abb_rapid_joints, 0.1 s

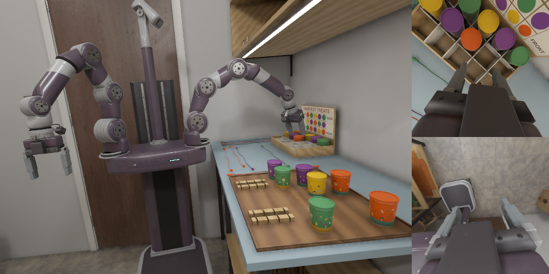R joints 35 -8 23 122 0 43 -35, 274 -340 129, 0 0 -100, 0 -100 0, 94. L joints 89 20 32 72 -20 35 43, 28 717 116, -19 37 -91, 89 46 0, 60. Torso joints 604. Base. Camera 1031 80 347, -97 15 -20, 17 98 -8
T_ROB_R: MoveAbsJ [35.3,-8.1,23.4,121.9,-0.1,42.7,-35.3], vmax, fine, tool0;
T_ROB_R: g_MoveTo 94.0;
T_ROB_L: MoveAbsJ [88.7,20.3,32.1,72.3,-20.1,34.8,43.0], vmax, fine, tool0;
T_ROB_L: g_MoveTo 60.2;
Set_torso [603.6];
Set_base [0.0,0.0,0.0];

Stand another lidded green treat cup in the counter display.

T_ROB_R: MoveAbsJ [35.4,-8.1,23.4,121.9,0.0,42.8,-35.4], vmax, fine, tool0;
T_ROB_L: MoveAbsJ [83.0,14.1,35.2,78.5,-21.8,32.0,45.1], vmax, fine, tool0;
